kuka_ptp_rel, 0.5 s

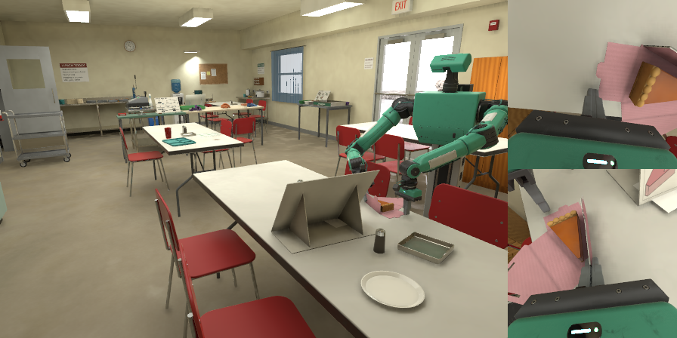R joints 35 32 -42 84 -118 52 -25, 706 -159 773, 45 54 -71, 77 -64 0, 1. L joints 81 3 -110 43 -81 72 15, 739 51 772, -4 2 -100, -41 -91 0, 0. Torso joints 620. Base. Camera 2226 510 1394, -69 -67 -27, -69 72 -2

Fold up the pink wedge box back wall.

R: GRIP(0.0)
L: PTP_REL {A1 -0.60, A2 0.41, A3 -0.36, A4 0.78, A5 -0.63, A6 -1.28, A7 0.93}
L: GRIP(0.4)
